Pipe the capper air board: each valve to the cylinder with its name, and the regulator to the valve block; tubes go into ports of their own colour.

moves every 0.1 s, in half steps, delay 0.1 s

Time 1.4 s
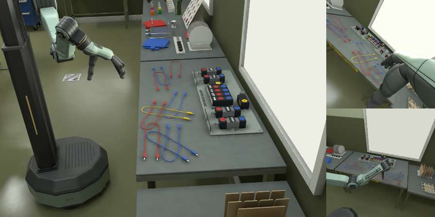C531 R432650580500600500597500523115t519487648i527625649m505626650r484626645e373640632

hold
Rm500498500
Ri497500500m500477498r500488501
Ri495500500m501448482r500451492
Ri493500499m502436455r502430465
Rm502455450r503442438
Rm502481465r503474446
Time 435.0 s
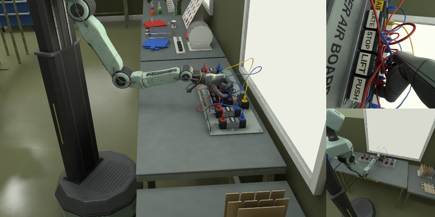C531 R582709631564550442570490570010t522536629i523578630m508552589r487548579e440687651

R498496501t501495500i499505500m500500501
R491478500t501491500i499508500
R483456502t501488500i499511500
R472432503503500501500t500490500i499507500
R462416501505500504500t500497500i500500501
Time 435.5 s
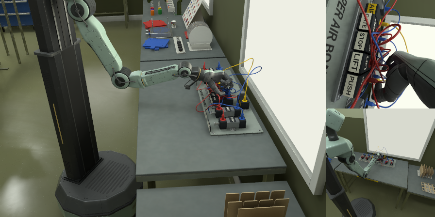C531 R579703632564550442570491570027t523524628i522589630m508552590r487548580e439688651

R447420498505500506500t499503500i500496500
R432434499508500507500t499505500
R418458502509502509500
R406480501507502510500
R402496501506500508500
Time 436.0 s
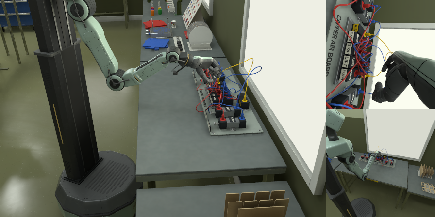C531 R561686632561558446571490570024t522526628i522586630m508552590r487548580e432690651

R406504505505500509500
R424508510
R446508514502502504500
R471508517
R490506516
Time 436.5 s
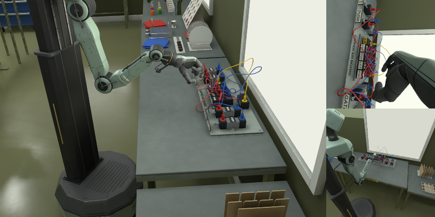C531 R540687635558562448571491569024t522526628i522586630m508552590r487548580e416695653

R498504510
hold
hold
hold
hold
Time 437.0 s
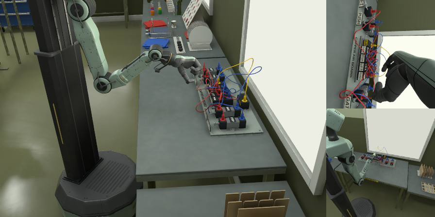C531 R539688637558563448572491569024t522526628i522586630m508552590r487548580e414695654

hold
hold
hold
hold
hold
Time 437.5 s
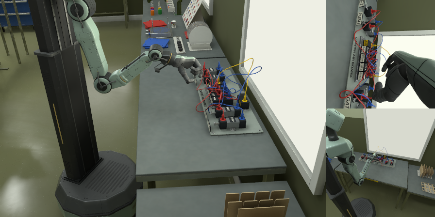C531 R539688637558563448572491569024t522526628i522586630m508552590r487548580e414695654

done
